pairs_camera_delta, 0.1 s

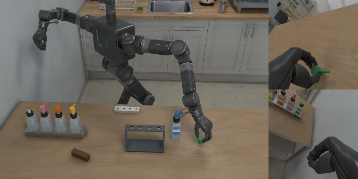R -624 -283 1904, 2 81 58, -36 55 -76, 0, tips 16 42 123, 24 50 125, 7 50 125, -10 41 60, -21 40 55. L 359 262 1487, 0 80 59, -71 -42 57, 20, tips 16 -30 124, 24 -66 125, 6 -64 125, -10 -41 57, -22 -40 52. Base. Camera 2014, -2 -82 -57

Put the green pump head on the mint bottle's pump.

R: position x=+0 y=-1 z=+0 rotation rx=-0.1 ry=+0.1 rz=-0.1 thumb thumb_x=+0 thumb_y=+2 thumb_z=-1 index index_x=+0 index_y=-1 index_z=+0 middle middle_x=+0 middle_y=-1 middle_z=-1 ring ring_x=+0 ring_y=+0 ring_z=+0 little little_x=+0 little_y=+0 little_z=-1 | L: position x=-9 y=-48 z=-33 rotation rx=+0.0 ry=+0.5 rz=+0.5 grip=-15 thumb thumb_x=+0 thumb_y=-15 thumb_z=-4 index index_x=-1 index_y=+7 index_z=-2 middle middle_x=+0 middle_y=+9 middle_z=-3 ring ring_x=+0 ring_y=+0 ring_z=+0 little little_x=+0 little_y=-1 little_z=-1
